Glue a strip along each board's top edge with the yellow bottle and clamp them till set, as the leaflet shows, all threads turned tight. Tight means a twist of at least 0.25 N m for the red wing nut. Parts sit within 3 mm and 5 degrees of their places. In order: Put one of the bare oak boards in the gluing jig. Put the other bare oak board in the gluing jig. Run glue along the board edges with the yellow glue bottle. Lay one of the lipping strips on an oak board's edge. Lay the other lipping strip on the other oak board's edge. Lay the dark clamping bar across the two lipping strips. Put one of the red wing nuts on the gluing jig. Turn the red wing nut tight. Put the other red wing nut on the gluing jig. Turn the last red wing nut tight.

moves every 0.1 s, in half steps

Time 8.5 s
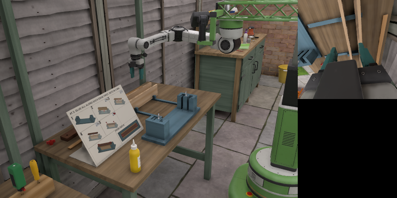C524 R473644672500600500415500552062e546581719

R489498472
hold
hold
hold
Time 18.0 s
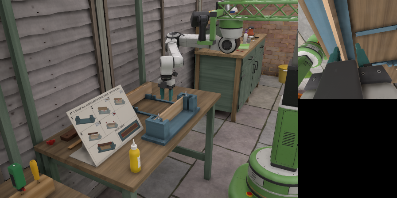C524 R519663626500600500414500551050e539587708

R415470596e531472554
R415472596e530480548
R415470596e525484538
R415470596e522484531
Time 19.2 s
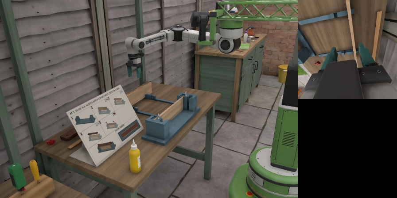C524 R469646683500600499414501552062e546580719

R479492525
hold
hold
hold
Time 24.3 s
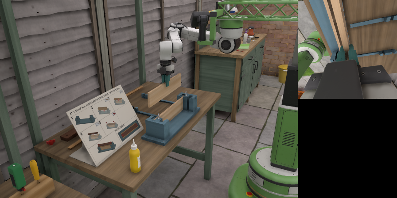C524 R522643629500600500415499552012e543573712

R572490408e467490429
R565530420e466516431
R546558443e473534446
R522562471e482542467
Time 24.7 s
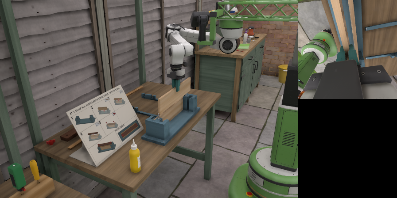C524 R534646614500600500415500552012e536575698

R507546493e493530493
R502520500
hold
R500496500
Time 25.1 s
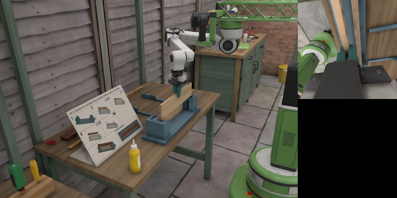C524 R536654612500600500414500552012e535579696

hold
R500500500
R498504500500500498500
R498506500
R500504500
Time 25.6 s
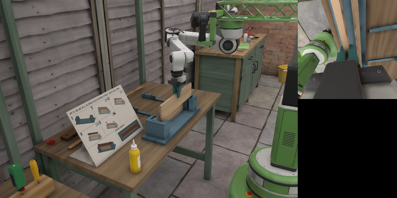C524 R536655612501600500414500552012e535580696

R500504500
R498506502
R496508501
R498508502
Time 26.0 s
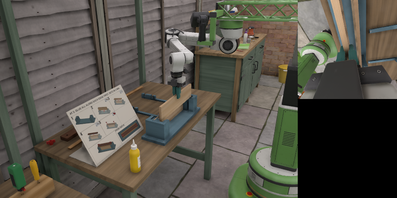C524 R535657612501600500414501552012e535581696

R500508500
R502508500
R500506500
R500502500
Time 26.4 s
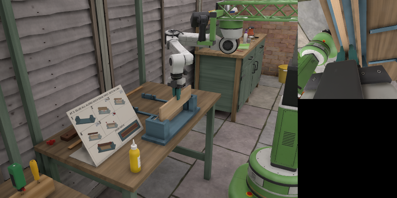C524 R535659612501600500414501552012e535583696

hold
hold
R502520500
R502544500
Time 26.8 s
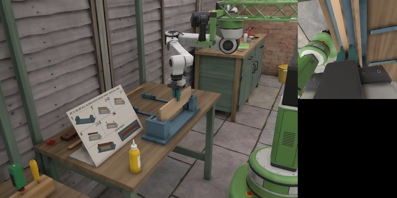C524 R535662612501600500414500552012e535584696

R500560500502500500500e495534491
R500564500e496536487
R500562500e497534490
R502554500
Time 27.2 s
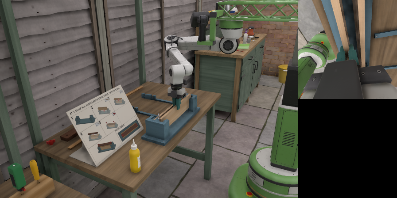C524 R535675612501600501414500552012e534592694

R502534500500498502500
R502520500
R500508500
R500502500
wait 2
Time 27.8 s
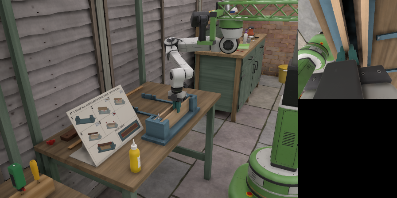C524 R535679612500600501414500551012e534596694

R500498500
hold
hold
hold
R500500500500500500516
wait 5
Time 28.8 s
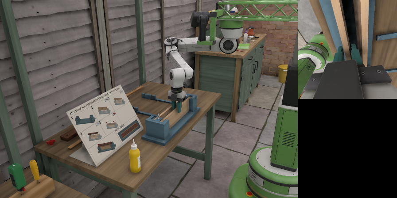C524 R535679612500600501414500552028e534596694

hold
hold
R500492500
R500476500
R500452500500500500534
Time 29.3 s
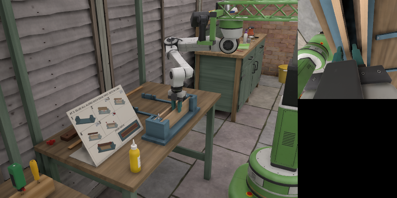C524 R535678612500600501414500551028e534595694

R500426500
R502408500e503436508
R502402502e505430507
R500412500e506440503
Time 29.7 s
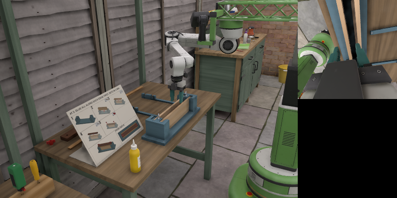C524 R535660612500600501414499551050e535583696

R500432500e506456503
R500456500
R500480500
R500494500
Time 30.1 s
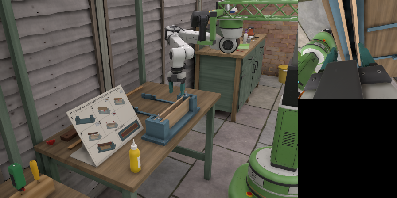C524 R535649612500600501414500551062e536576696

hold
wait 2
B498503500
B495506500
B492510500
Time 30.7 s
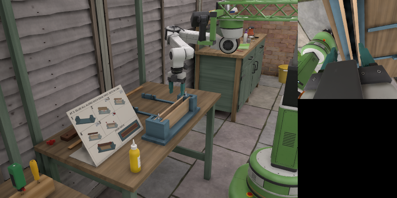C524 R536650610500600501414500551062e536576695

B490513500
B487516499
B484520500
B482524500
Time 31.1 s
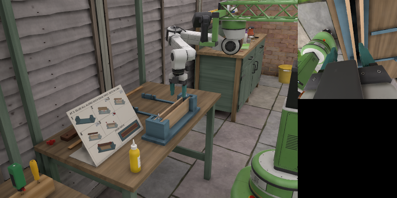C524 R537650603500600501414500552062e537576686

B480526500
B478529499
B475532499
B473534500
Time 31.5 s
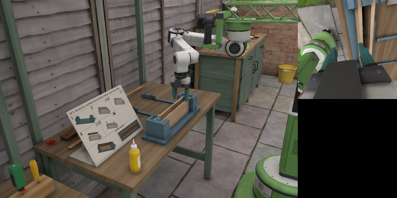C524 R539650586500600501414500552062e540576670

B472535500
B471537499
B470539500
B469540500
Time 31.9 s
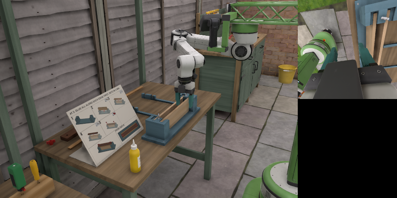C524 R542650565500600501414500552062e543576650

B468541499
B468541499
B468541500
B468541500
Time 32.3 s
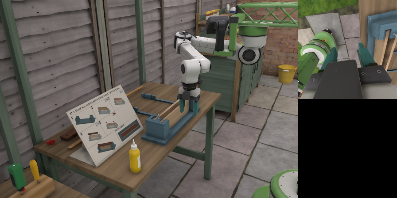C524 R545650546500600501414500552062e546576628

B468541500
B469540500
B470538499
B471536499
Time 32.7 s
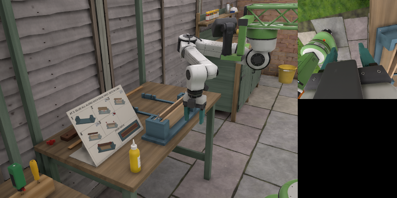C524 R548650521500600501415500552062e549576606

B473535500
B475533500
B476530499
B478528500
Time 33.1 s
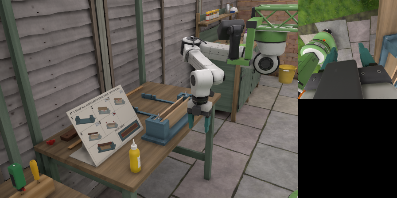C524 R551650503500600501415500552062e552576588

B481525500
B483522500
B485519500
B488515500
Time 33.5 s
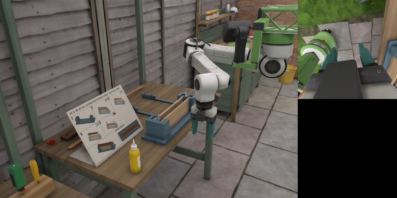C524 R553649491500600501415500552062e554576576

B491512500
B494508499
B497504500
hold
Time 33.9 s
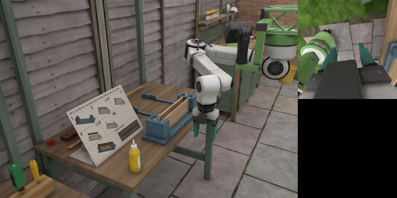C524 R553650487500600501415500552062e554576571

hold
hold
R477510507497508510532
R452522514493516523500
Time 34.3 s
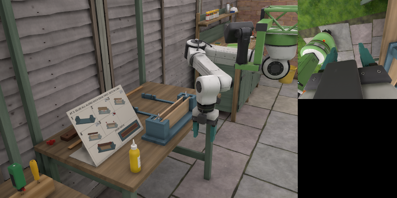C524 R552650487497600500416498554062e554577572

R423534523486526537500
R402540528480532546500
R389544533474534549500e523564559
R387546535470534551500e527584558
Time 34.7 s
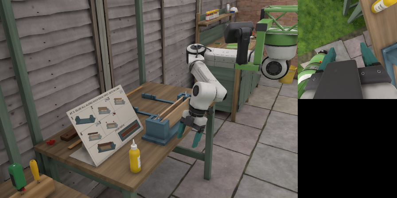C524 R532658492467594491432483572076e558586582

R385546536467534552500e537606561
R385544534463532552500e546628552
R387542535460530550500e557640543
R389542535458528549500e568646534
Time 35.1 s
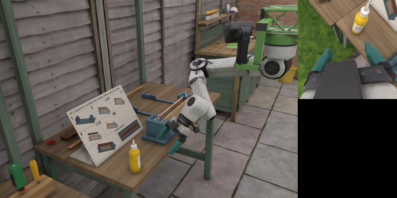C524 R508668500434573482458484589094e567611592

R395544536458524547500e575646515
R410546531461518542500e575638497
R441550519475510527500e558604487
R473548509488504513500e534564484
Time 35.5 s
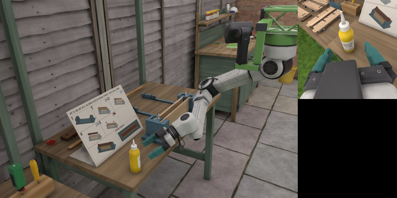C524 R491676506415548477473498596094e580637592

R490528503495500505500
R498510502
hold
hold
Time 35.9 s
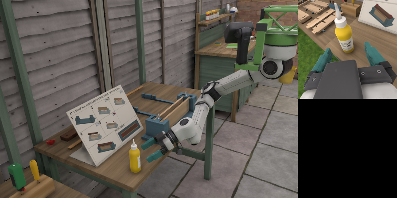C524 R489681506414544476473500596094e582641591

hold
R500500500
R498500498
hold
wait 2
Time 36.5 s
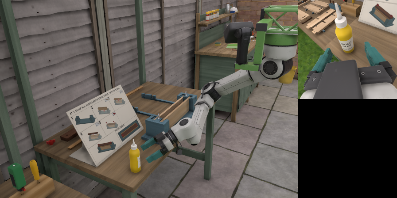C524 R488681506414544476473500596094e582641591

R485508494500502500500
R469516486
R462520483
R459518487e480502469
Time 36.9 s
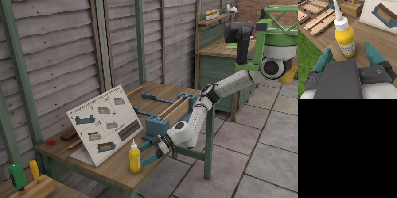C524 R483684504413544477474500597094e579642586

R459520487e480500469
R461518489e482502470
R465518490e485504472
R471514492e487504474
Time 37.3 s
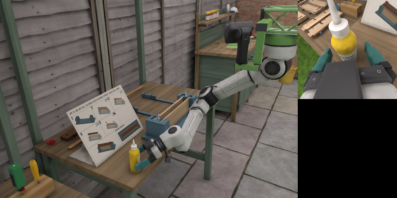C524 R474689501413544477474500597094e575643580

R482508496
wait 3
R500500500500500500460
R500500500500500500460
R500498500500500500460
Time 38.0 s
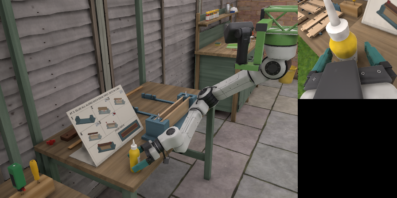C524 R472690501413544477474500597094e575643578

hold
hold
R500500500500500500460
R500500498500500500460
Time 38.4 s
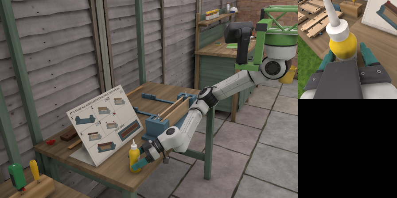C524 R472690501413544477474500597066e575643578

R502500498500500500460
R502498500500500500460
R500498500500500500460
R500498500500500500490
R500498500500500500490
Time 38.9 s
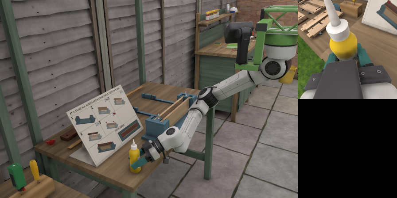C524 R472690501413544477474500597051e575643578

R500486500500500500490
R500464500
R500436500e483462520
R500416500e479446528
